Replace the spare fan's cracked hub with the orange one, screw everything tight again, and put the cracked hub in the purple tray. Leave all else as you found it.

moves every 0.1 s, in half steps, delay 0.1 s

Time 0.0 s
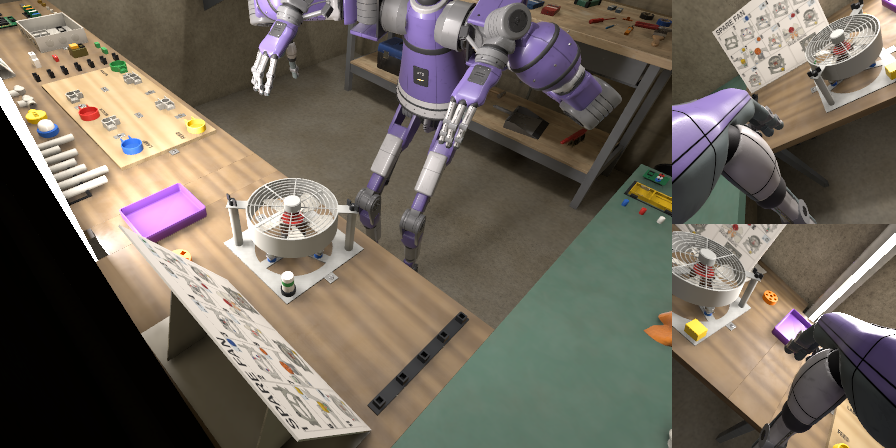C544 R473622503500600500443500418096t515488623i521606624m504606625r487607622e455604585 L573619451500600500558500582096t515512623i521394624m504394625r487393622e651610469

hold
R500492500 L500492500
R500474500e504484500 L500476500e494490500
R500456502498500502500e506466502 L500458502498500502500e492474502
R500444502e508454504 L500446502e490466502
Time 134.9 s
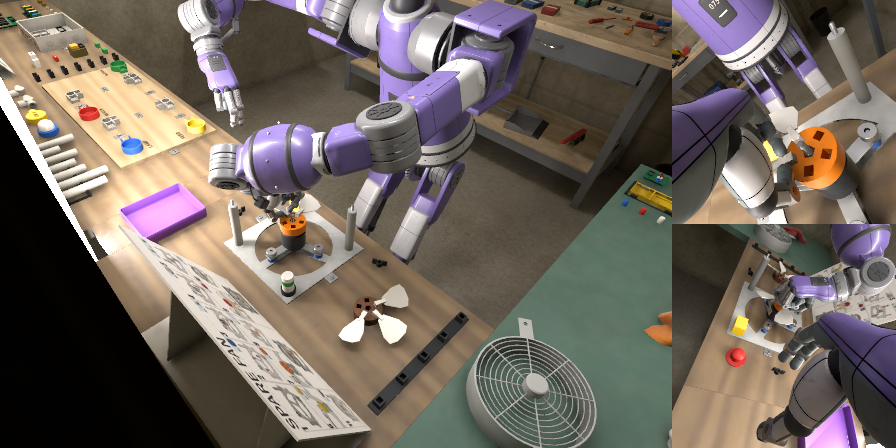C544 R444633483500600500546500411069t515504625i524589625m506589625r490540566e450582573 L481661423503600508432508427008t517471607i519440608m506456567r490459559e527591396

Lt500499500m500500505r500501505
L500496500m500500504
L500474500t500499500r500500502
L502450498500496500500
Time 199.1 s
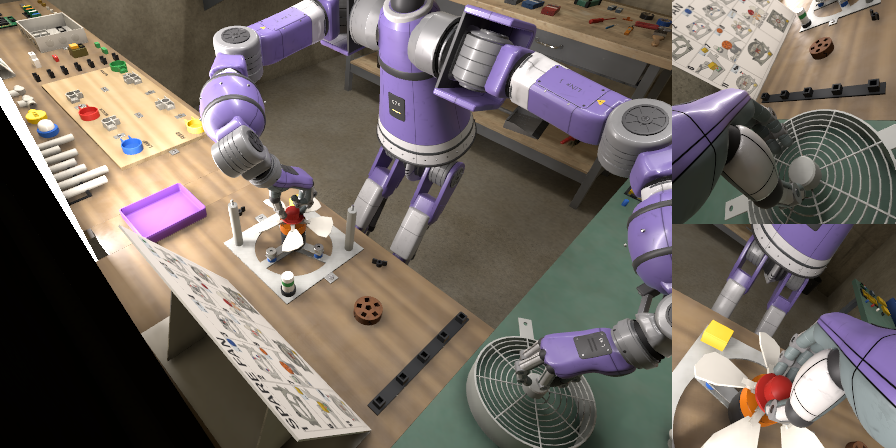C544 R484652418502600499574499567026t516526625i524568625m507567625r490540566e457592469 L591655327500600500599500489043t515482625i523425625m506424625r490460566e622584389

R500498498500434504500m500501500
R498498500500484504500t500510498m500497499
R498500500500542504500t502532489i498488496m499488495r500500498
R498500500500584502500t504541482i497483494m499482492r500500497e458508536
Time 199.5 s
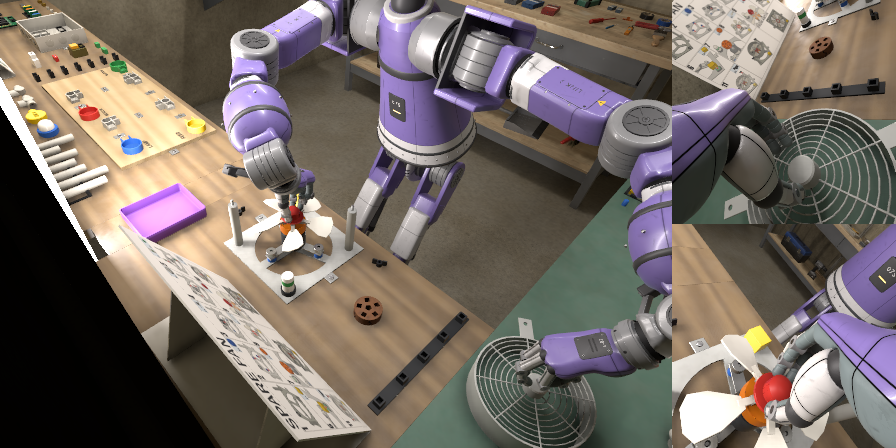C544 R485652418501600500535499594026t515525625i524565625m507566625r490540566e465590462 L591656327500600500599500489043t515482625i523425625m506424625r490460566e622585389

R498500500500606500500t506540481i497482493m499481491
R498498500500614500500t508543478i497480492m499479490r500500497e429506572
R498498500502618500500t509545475i497478491m498477489r500500497
R498498500502616500500m498477488e430496592
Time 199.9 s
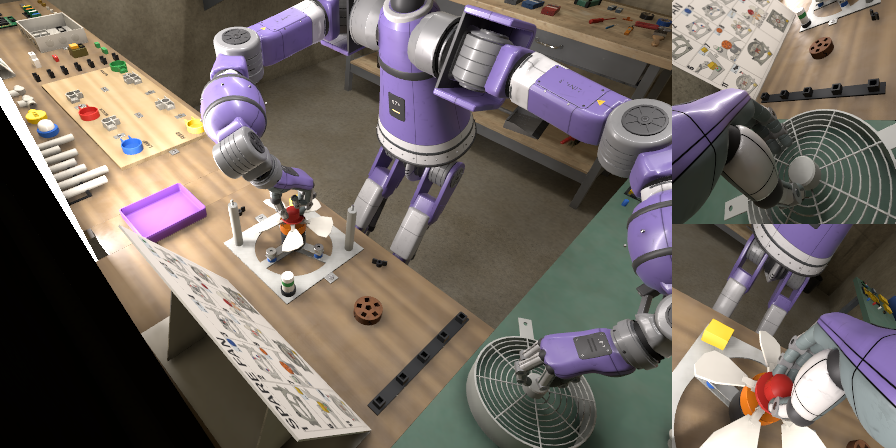C544 R484652418500600500587500550021t514529624i524564625m507565625r490540563e454593472 L591656327500600500599500489043t515482625i523425625m506424625r490460566e622584389

R500498498500618500500t508541479i497479492m500479490r500501497
R500496500500616500500t506536483i497481493m506487494e447476593
R500496500498604498500t505532485i496482493m506490495r500501497
R502498502500594498500t504529488i496483494m504490495r500501497e475442553
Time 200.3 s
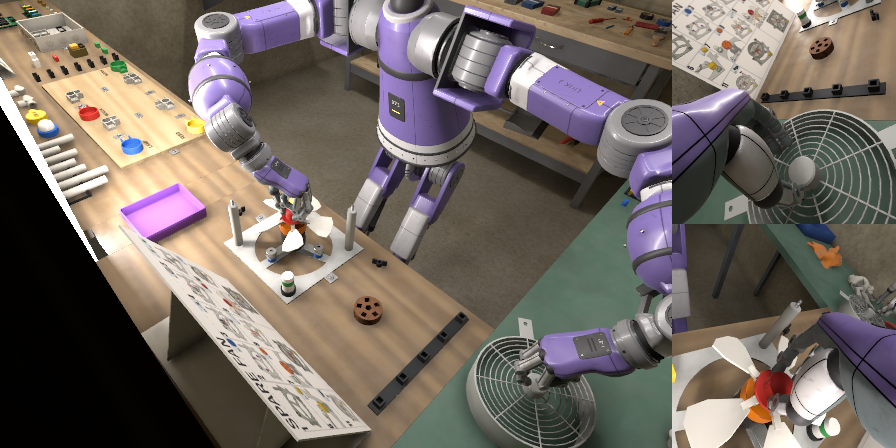C544 R484652417499600501595501470017t516531624i525566625m502561624r490541559e441591490 L591655327500600500599500489043t515482625i523425625m506424625r490460566e622585389

R504498502500584498500t502522492i496485496m502492497
R504498502500572500500t502521493i496486496m502493497r500501498
R504498502500562498500i496485495r500501499
R504498502502560498500t502521493i496485495e500480504
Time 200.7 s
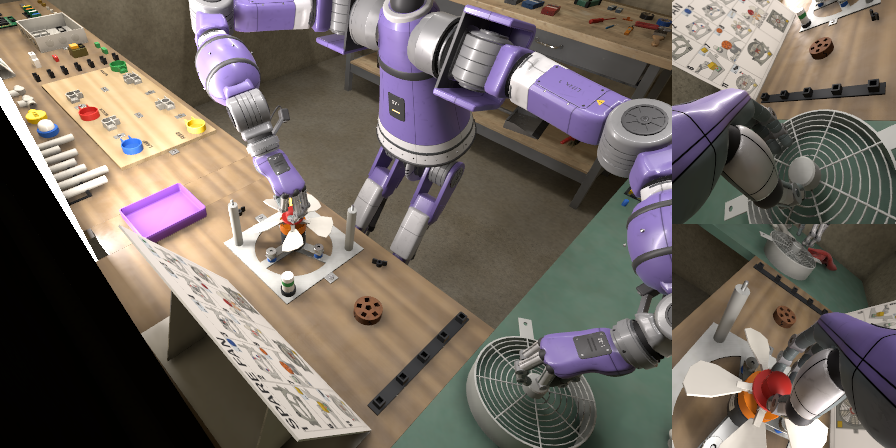C544 R483652418499600500556500417020t516530624i525567625m505562624r490542556e438576498 L591655327500600500599500489043t515482625i523425625m506424625r490460566e622585389

R506498504502564498500t503523492i497484495
R504498504500574500500t506530488i497482494m500489495
R504498502500582500500t508536484i497479492m499485493
R504498500500594500500t509536483i496478492m499484493
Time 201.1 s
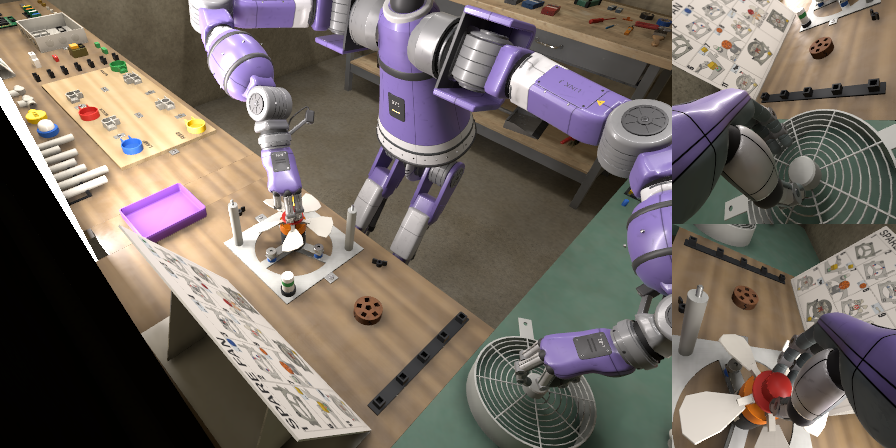C544 R484652418500600500510500400020t512530624i524566625m506563624r490543555e438581498 L591656327500600500599500489043t515482625i523425625m506424625r490460566e622585389

R504498500500606500500e525534441
R504498498500614500500t510535484i496479492m500486493
R502498498500616500500t509534485i498479492m501487494e550528411
R502498498500616500500t509533486i498481493m501488495
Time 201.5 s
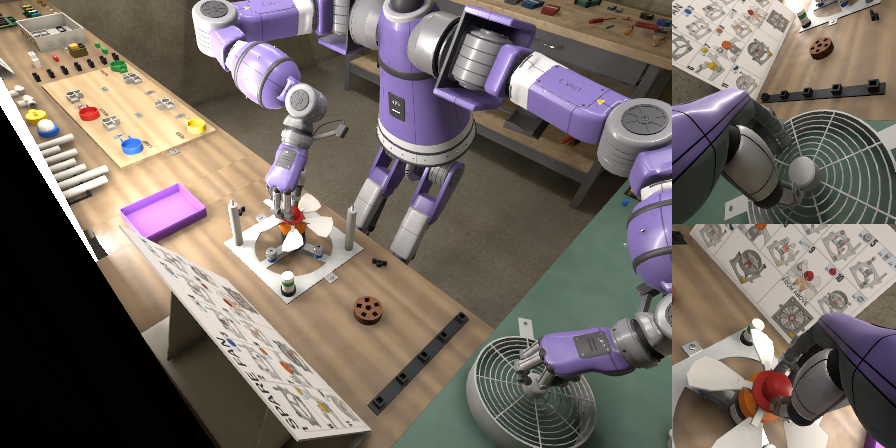C544 R484652418501600500447501415019t513530624i523566625m505562624r490543555e442587489 L591655327500600500599500489043t515482625i523425625m506424625r490460566e622584389

R502500496502614500500t508530488i497482494m500490496e564518415
R504500496502614500500t508528489i496484494m500491496e568480415
R502500496502616502500t508523492i497486496m500493497e570452420
R502500494500584502500t503511497i499494498m500497499e553458445
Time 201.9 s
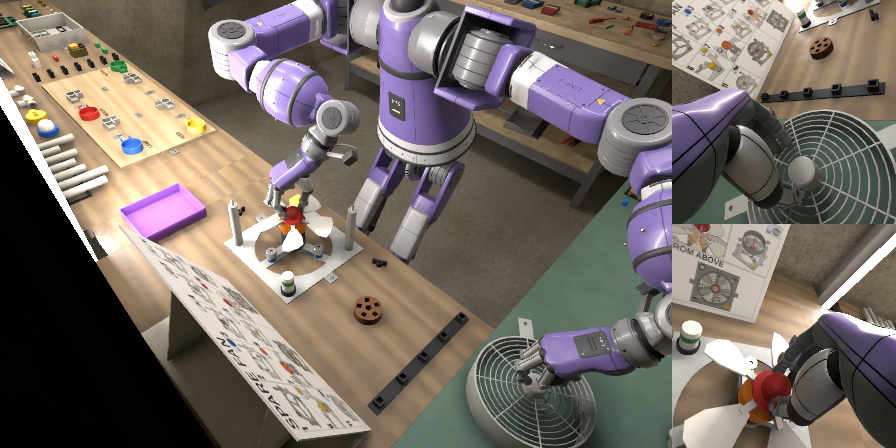C544 R484652419502600500402502481020t513529624i524566625m506562624r490543555e454590472 L591655327500600500599500489043t515482625i523425625m506424625r490460566e622584389

Rt499500500i501500500m501500500
R498498494500504500500t500499500i501500500m500501500
R498498496500494500500t501498500i500501500m500501500
R498500494498462502500t501499500i500502500m500502500
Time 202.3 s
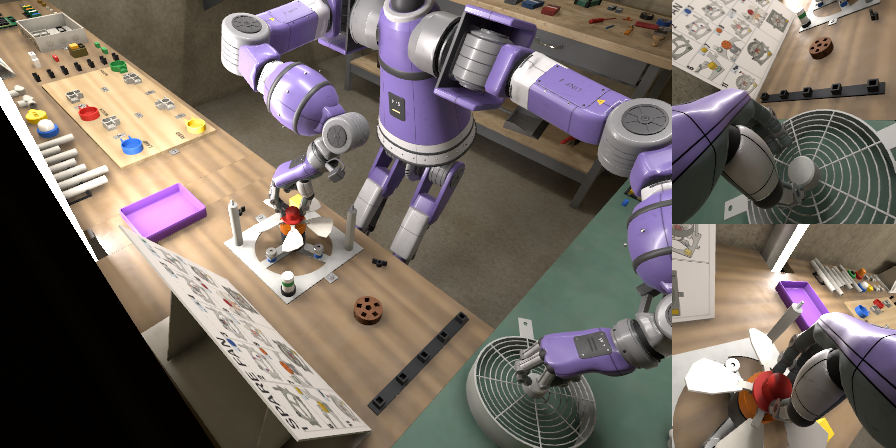C544 R484652418501600500401501517023t512527624i525567625m506564624r490543555e460584465 L591655327500600500599500489043t515482625i523425625m506424625r490460566e622584389

R498500496498420502500t501497500i500504500m500504500e468468532
R498498498498394500500t502495500i500505500m501506500r500498504
R500498500498386500500t503496499i499503500m501506500r500499505e445460563
R500500502498386500500t502498500i499500500m500503501r500500507
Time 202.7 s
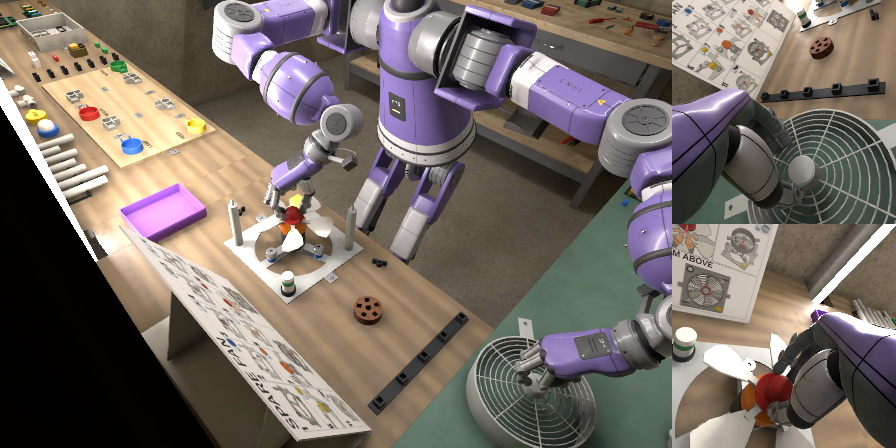C544 R484652417500600500405500470031t513524624i525570625m506568625r490543556e454579471 L591656327500600500599500489043t515482625i523425625m506424625r490460566e622584389

R500500502500382502500t501501500r500499506e446468581
R500498500498386500500r500499505
R498498500498386500500m500499500r500498503e464468576
R498500502500390500500
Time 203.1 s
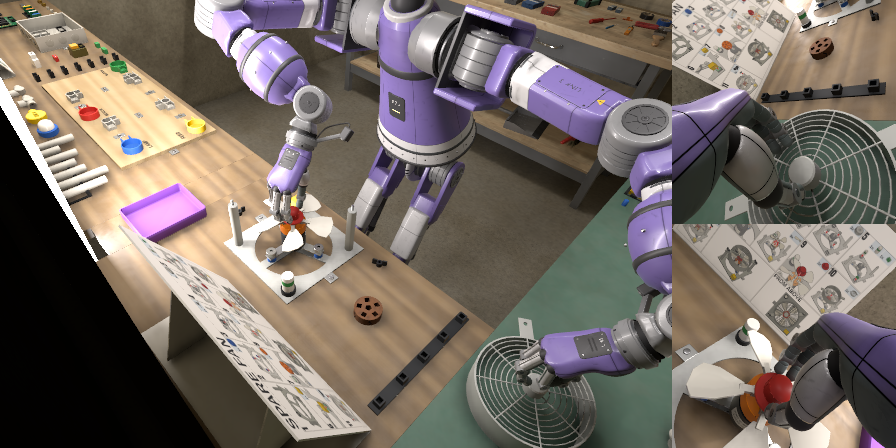C544 R484652418500600500457500410033t515522624i524571625m506571625r490541564e444573487 L591655327500600500599500489043t515482625i523425625m506424625r490460566e622584389

R500500500500398498500e505436520
R502500498500414498500
R498496496498446498500
R496498498498468500500e539444470
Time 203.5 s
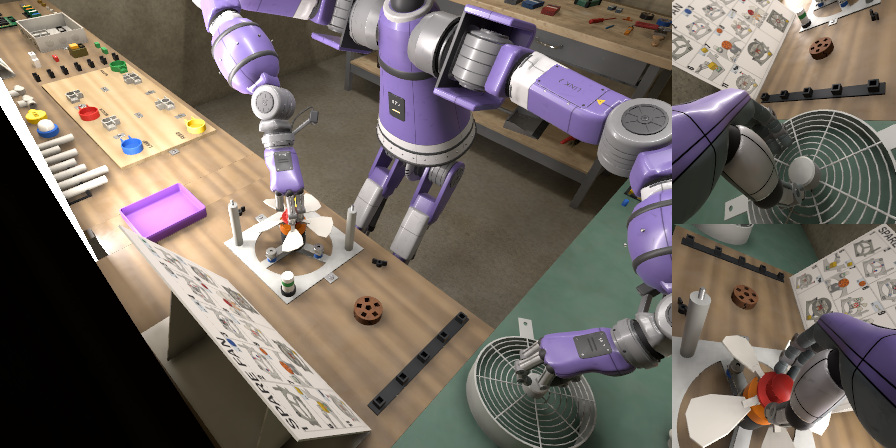C544 R485652418500600501533501406033t515523624i524570625m506571625r490540566e446557490 L591655327500600500599500489043t515482625i523425625m506424625r490460566e622584389

R498500498500478500500e527470481
R500500496498480500500 Le500506502
R500498496498478500500
R498502502500478500500
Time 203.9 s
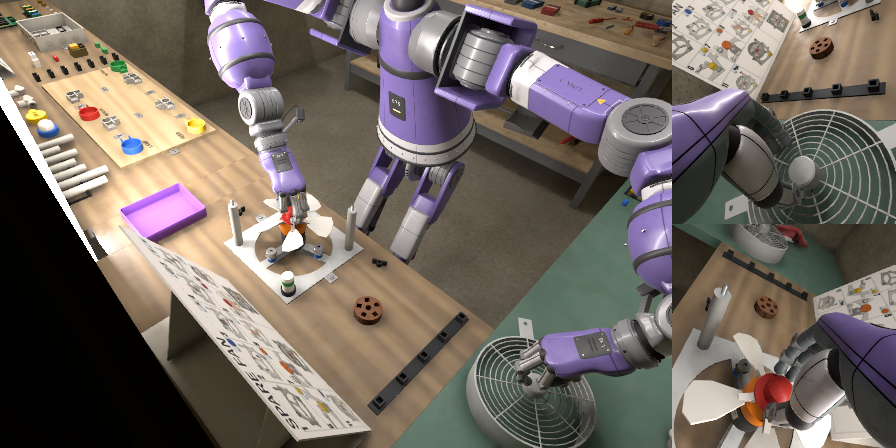C544 R484652417500600500549500413032t515523624i524570625m506571625r490540566e445559490 L591656327500600500599500489043t515482625i523425625m506424625r490460566e622585389

R496496500500478500500e467564530
R498500500500480500500
R500502500500478500500e483554515
R500500500500478500500
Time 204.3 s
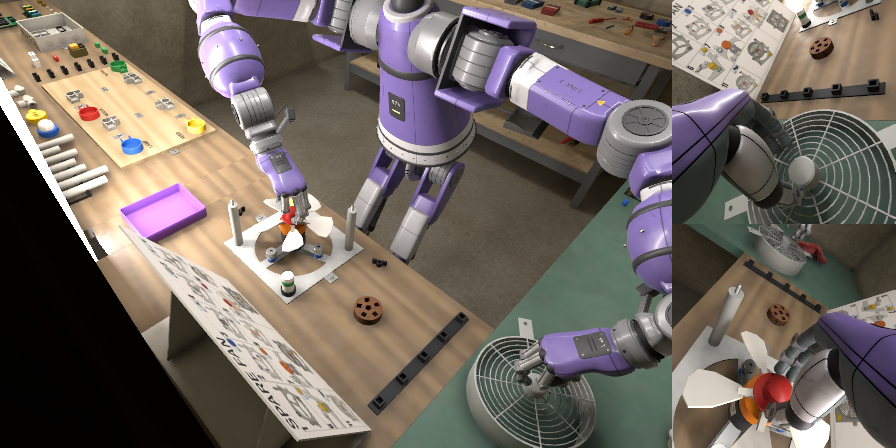C544 R484652418500600500560500420032t515523624i524570625m506571625r490540566e441568494 L591656327500600500599500489043t515482625i523425625m506424625r490460566e622585389

R500502500500460500500e488578509
R498500500500430502500e498604494
R498504502500404500500
R500500500498392500500
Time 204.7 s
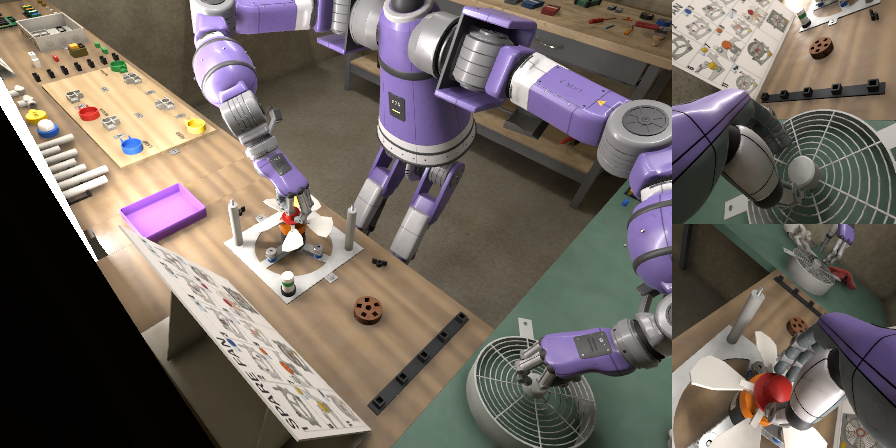C544 R484652418500600500586500450032t515523624i524570625m506571625r490540566e440588493 L591655327500600500599500489043t515482625i523425625m506424625r490460566e622585389

R502500500498386500500e548524416
R502500500500384502500
R502500500500384502500t500504500i500496500m500495500
R502502500500384502500e574494410
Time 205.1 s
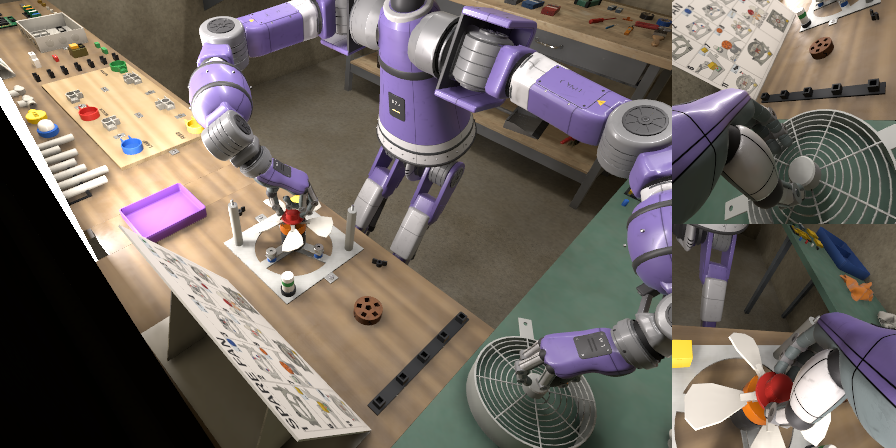C544 R484652418501600500596499528032t515523624i524570625m506570625r490540566e451593475 L591655327500600500599500489043t515482625i523425625m506424625r490460566e622585389

R500500500498386502500t500504500i500496500m500495500
R500500498498384504500t500499500i500496500m500495500
R500500498498402504500i500496500m500500499
R500498498500444504500t500517495i499494498m500493497
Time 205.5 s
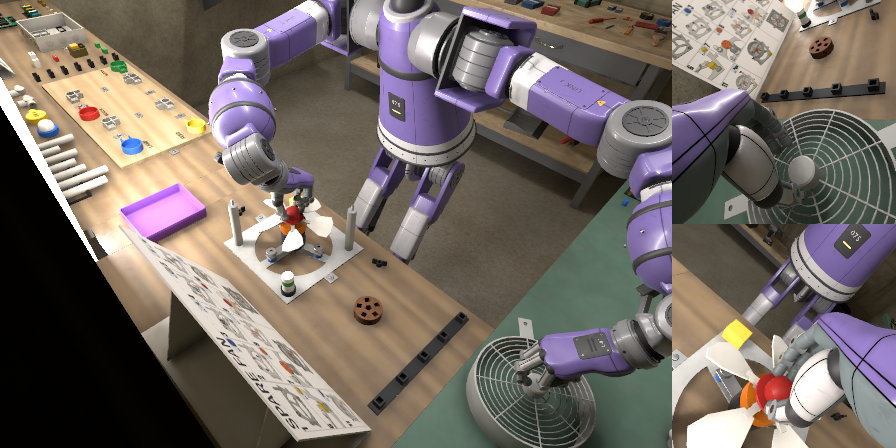C544 R484652418502600500553499585026t516525625i524566625m506565626r490540566e462592464 L591656327500600500599500489043t515482625i523425625m506424625r490460566e622585389

Rt503535487i498485495m499485493r500500497
Rt505544479i497479492m499479490
Rt505544478i497478491m499479489r500500497
R498498502500502502500t506547474i496476489m499476487r500500497
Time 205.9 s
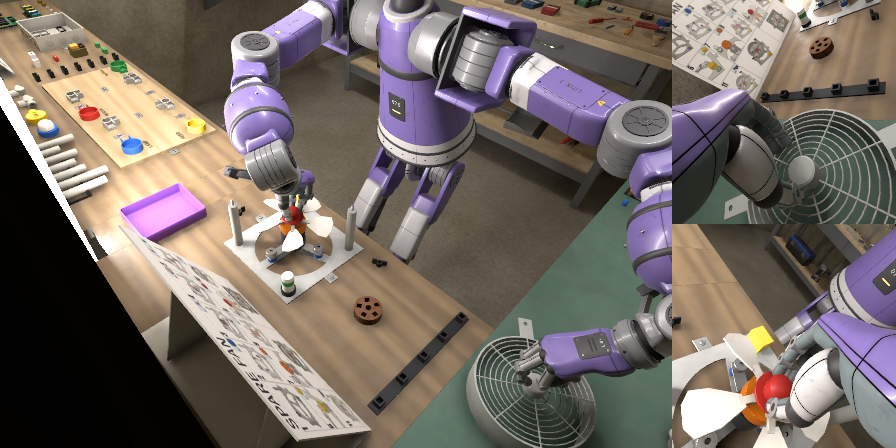C544 R484652417501600500531499595021t516528624i524564625m506564625r490540563e465591461 L591656327500600500599500489043t515482625i523425625m506424625r490460566e622585389

R498500502500504502500t506545475m499477488
R498500502500522502500t505543478i498478491m500479489r500500497
R498500500500560502500t504541480i501479492m498481491r500501497
R498500500500594500500t503536483i501483493m497483492e450508545
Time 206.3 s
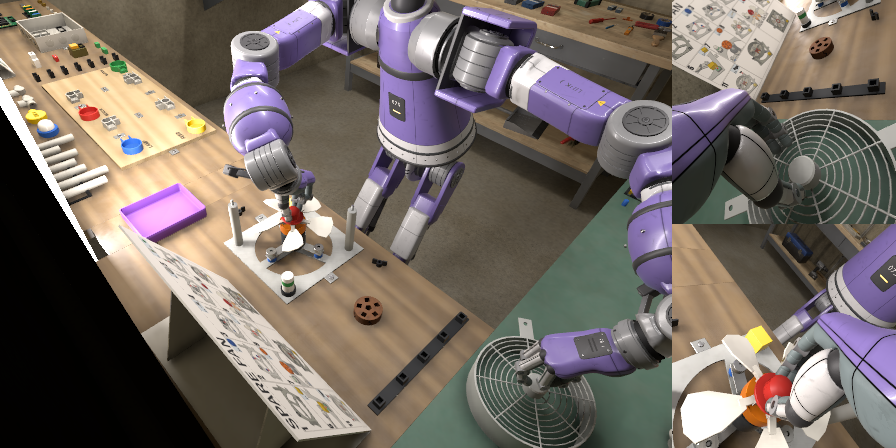C544 R484652418500600500537500593021t516528624i520564625m509564625r490540560e465592462 L591655327500600500599500489043t515482625i523425625m506424625r490460566e622585389

R496500500500610500500t504534486i499485495m496484493r500501498
R498498500500616498500t505529489i499487496m500485494r500501498
R498498500500616498500t505527490i498488496e426506588
R498498498500618498500t506525491m500486494r500501499
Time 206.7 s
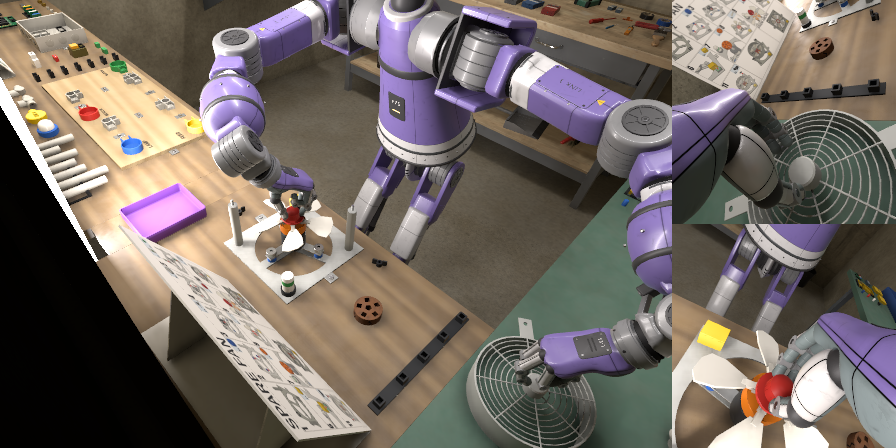C544 R484652418500600500594500535021t513529624i524564625m506565625r490541557e449594478 L591656327500600500599500489043t515482625i523425625m506424625r490460566e622585389

R498498500500618500500t505524491r500502499e439488595
R498498500500616498500t505528489i498486495m499484493
R498498500500600498500t505533486i498482494m499482492e465462568
R496498498500590500500t506537483i497480492m499480490e478440545
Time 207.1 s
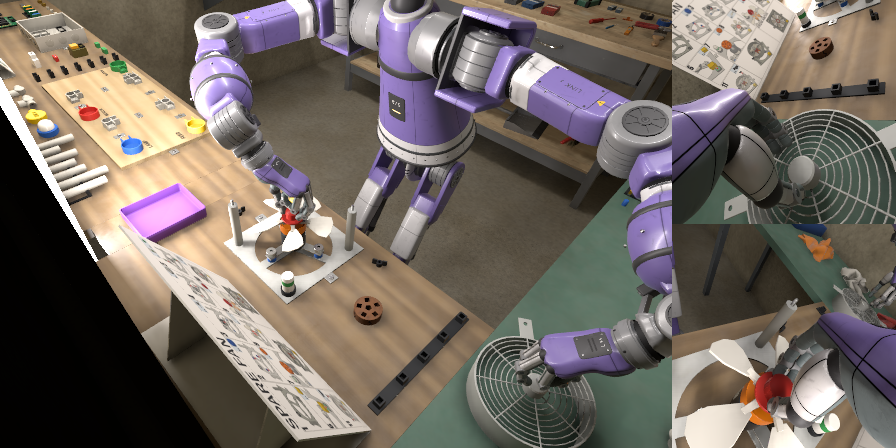C544 R484653418499600500593501464021t515529624i524565625m506565625r490543556e441592492 L591656327500600500599500489043t515482625i523425625m506424625r490460566e622585389

R498498498500584500500
R498498500498574498500
R500498502500566498500e497472512
R500498502500568500500e496504510
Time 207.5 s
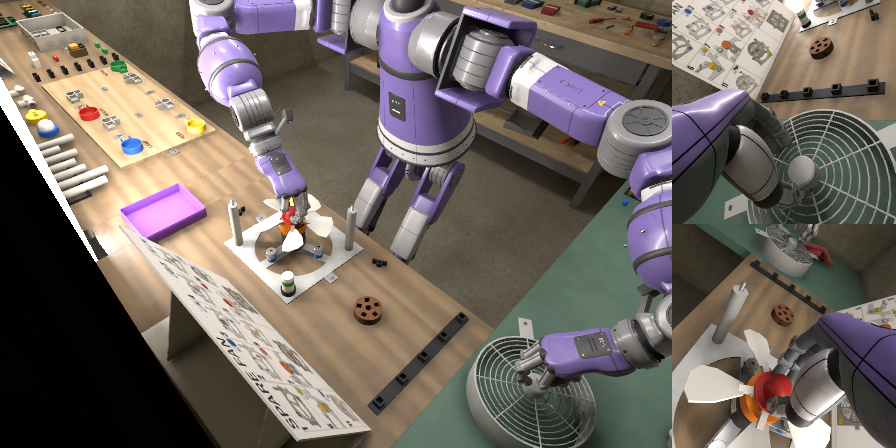C544 R484653418500600500557500418021t516529624i524565625m507564625r490544556e438581499 L591656327500600500599500489043t515482625i523425625m506424625r490460566e622585389

R500498502502574500500
R500498502500582498500t504535484i498481493m499481491
R500498500500590498500
R500498500500602500500t504534485i497482493m499482491e522534449
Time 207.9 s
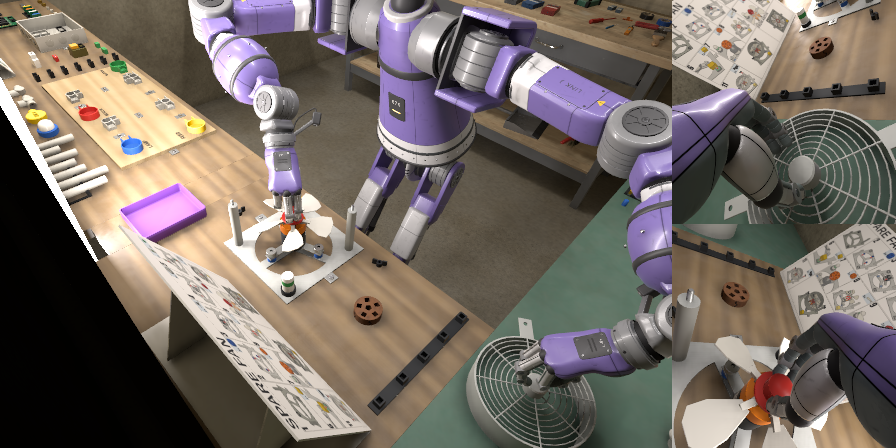C544 R484653418500600500507500400021t516529624i524565625m507564625r490544556e437585500 L591656327500600500599500489043t515482625i523425625m506424625r490460566e622585389

R500498500502614500500t504533486i496483494
R500498500502616500500t504532486i496484494m498483492e546530414
R500500500502618500500
R500500500502616500500t504532487e560514413
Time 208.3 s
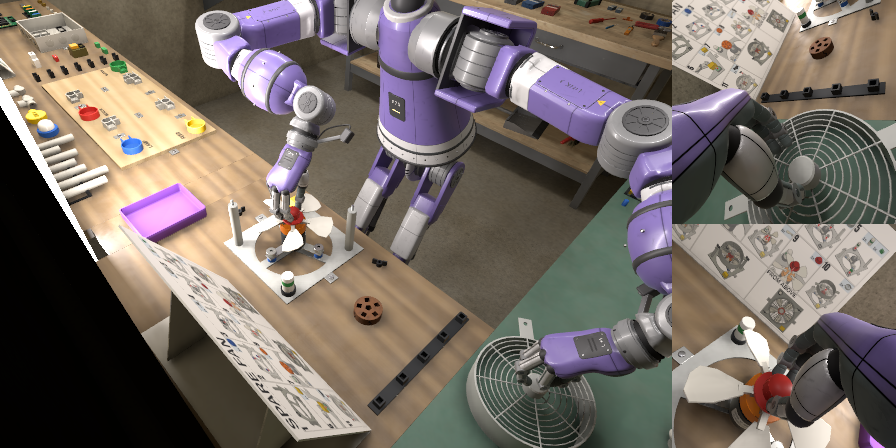C544 R484653418501600500435500424021t516528624i524565625m507564625r490544556e444592486 L591656327500600500599500489043t515482625i523425625m506424625r490460566e622585389

R500500502502618498500e564478415
R500500502502616500500t504534485i498483494e564450421
R500500500502596502500t502520494i499491497m500491496e555448439
Rt500502500i500499500m500499500e531464470
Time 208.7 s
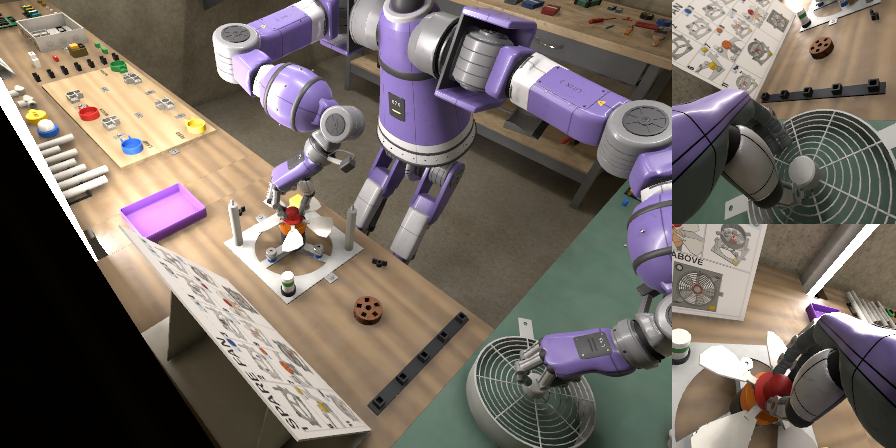C544 R484653418500600500400500506020t516528624i524564625m505563624r490544556e459587466 L591656327500600500599500489043t515482625i523425625m506424625r490460566e622585389

Rt500499500i499501500m500501500
R498500500500496498500t501499500i499502500m500502500e502480498
R500500498500474498500t501499500i500502500m500502500e492474506
R500498498498432500500t500499499i500503500m500503500
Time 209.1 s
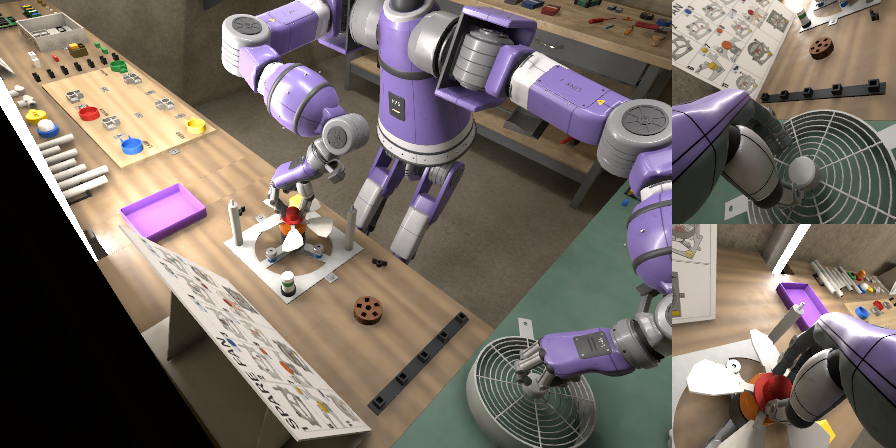C544 R484653418500600500401500517025t515525624i524566625m505565625r490544556e460584465 L591656327500600500599500489043t515482625i523425625m506424625r490460566e622585389

R500500500498400500500t500497499i500504500m500504500
R500500502500388500500i500502500
R500498500500384500500r500499502
R500498500498384500500r500499505e442472581
